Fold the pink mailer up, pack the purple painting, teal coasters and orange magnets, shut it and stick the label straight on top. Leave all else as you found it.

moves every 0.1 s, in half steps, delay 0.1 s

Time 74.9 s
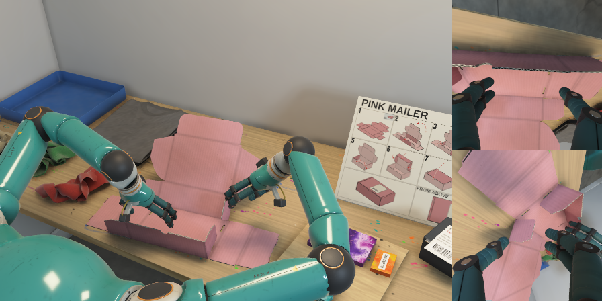C535 R502708495452583527419470449059t500461646i512538647m488537646e545677407 L443717492515593532407503536107t500563646i512438647m488438647e377663521

R431480478481554468500e488446515 L446462469490498506500
R419496493484558475500 L422478465485496509500e449476497
R409510507489564480500 L410492466482496512500
R405514516490566483500 L436498477487498509500
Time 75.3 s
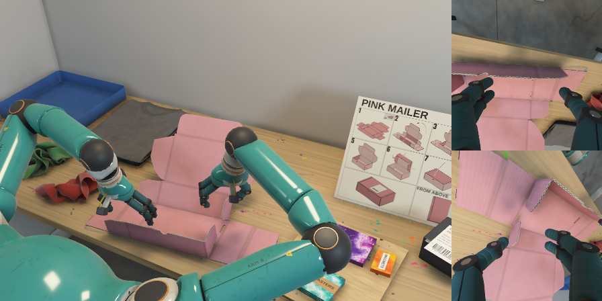C535 R489706492479593530403483485059t500461646i512538647m488537646e543669411 L430711486511596525406501535107t500563646i512438647m488438647e370659520

R405518516490564483500
R422528513491554485500 L498502499498500501500
R440542509495542488500
R465562505498524493500
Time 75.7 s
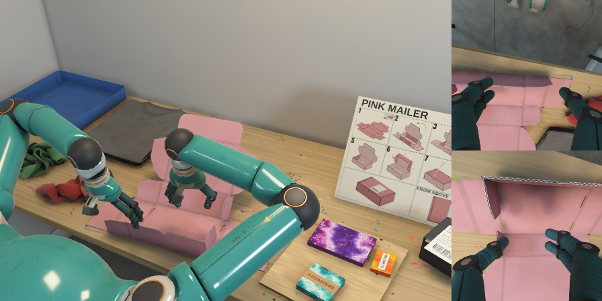C535 R471711495504596528404496528059t500461646i512538647m488537646e531664433 L425711484508597521406500534107t500563646i512438647m488438647e364658520

R485578502499510498500e492528523
R498580499e501536511
R498570499e505532505
R498556499
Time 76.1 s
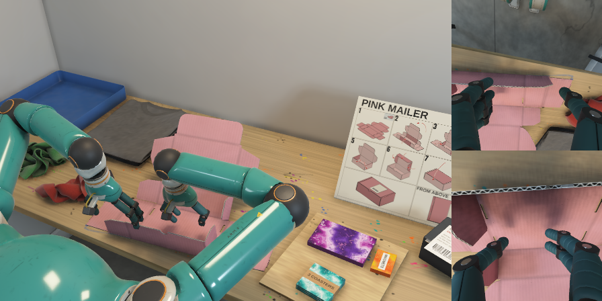C535 R468727495508596526406499535059t500461646i512538647m488537646e527669440 L425711484508597521406500534107t500563646i512438647m488438647e364658520

R500540500
R500530500
R500526500
R502524499 L500500500
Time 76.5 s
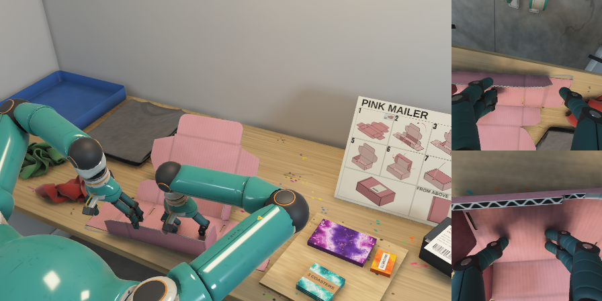C535 R467734495507596527406497535058t500461646i512536646m488537646e528674441 L425711483508597521406500534107t500563646i512438647m488438647e364658520

hold
Ri500502502
hold
Ri500503502
Ri500503503
hold
Ri500504503
hold
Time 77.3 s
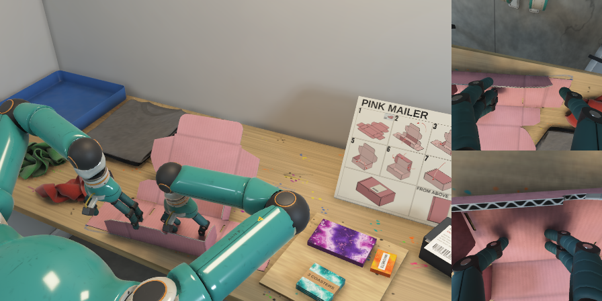C535 R467734495507596528406496534058t500461645i512536645m488537646e528674441 L425711483508597521406500534107t500563646i512438647m488438647e364658520

hold
Ri500505503 L503522503t500492500i500507500m500507500
L504542501t500488500i500512500m500511500
Ri500506503 L502552501t500489500i500512500m500511500
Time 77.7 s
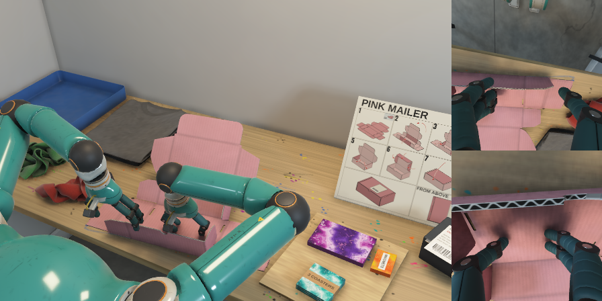C535 R467734495506596528406496534058t500461645i512536646m488537646e528674441 L425714483508597521406500534101t500559646i512441647m488441647e365659521

L499550502t500493500i500512500m500511500
Rt500499500 L499550502t500496500i500512500m500512500
Ri500507503 L501548504t500496500i500512500m500512500
L500532516501512502500t500494500i500505500m500505500
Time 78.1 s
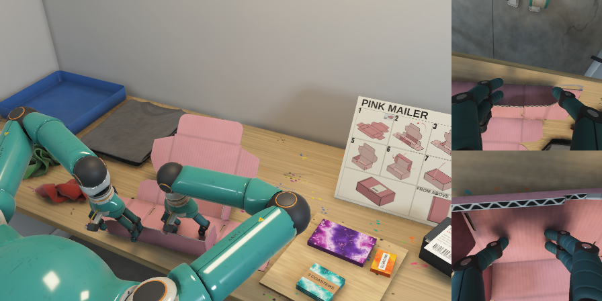C535 R467734495506596528406496534058t500461645i512536646m488537646e528674440 L425725483508597521406500534077t500550646i512456647m488455647e366665523

L498510531503528505500t500492500i500505500m500505500
Ri500508503 L499500535499544510500t500491500
L500500531498558514500t500499500i500504500m500504500
L505500528496568515500t500489499i500512499m500513499e477504500
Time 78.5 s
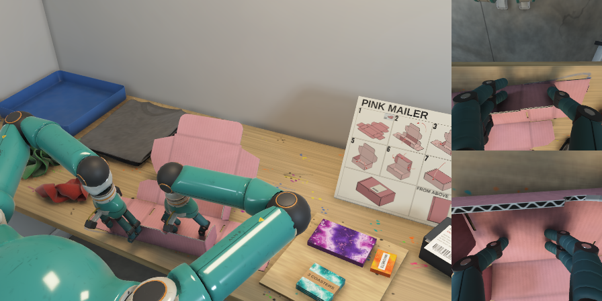C535 R467734495506596528406496534058t500461645i512536646m488537646e529674440 L425727489507598519417495556063t500542646i512462647m488461647e362669523

Ri500509503 L510500525494574515500t500479496i500518497m500519497e484504500
L517498523494572515500i500515497m500516497e498506501
L522498518493568513500t500505501i500492501m500492501e508508502
Ri500510502 L528496511491564510500t500515502i500486502m500485501
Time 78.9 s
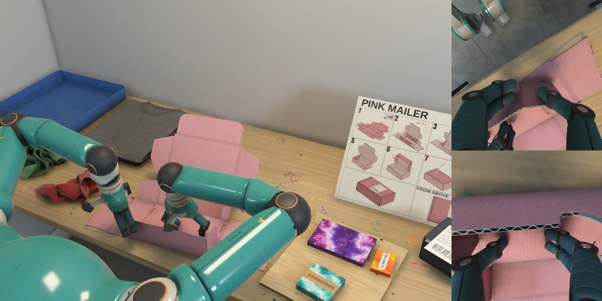C535 R467734495505596528406495534059t500461645i512536647m488537646e529675440 L427727493504599510463492593034t500526643i512476645m488474645e360671524

L531496506492558508500t500518502m500483501
L529498499494546507500t500512500m500493500
Ri500510502 L529500493495532505500t500508500m500499500
L525500490497522503500t500504500m500502500
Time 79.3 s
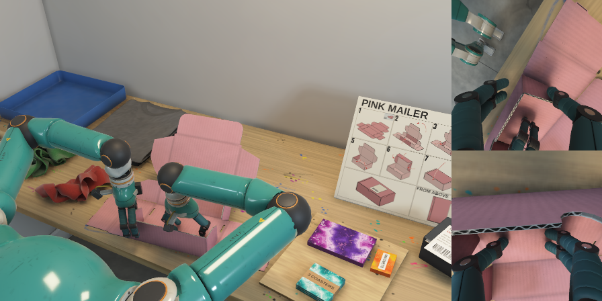C535 R467734495506596528406495535059t500461645i512537646m488537646e529675440 L432727493502600505495495600065t500543645i512463647m488460646e364672524

L519500491498516501500t500501501m500502500
Ri500510502 L512500495t500498501m500502500
Lt500497501
Ri500511502 Lt500496500
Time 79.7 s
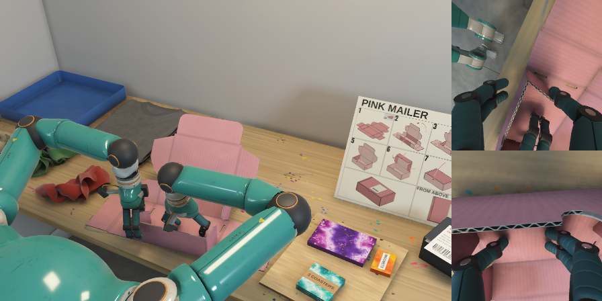C535 R467734495506596528406496535059t500461645i512537646m488537646e529675440 L436726492501600503504497600066t500545646i512463646m488462646e369673524

Lt500495500
Lt500495499
Lt500501499i500505500m500505500
L502502499500504500500
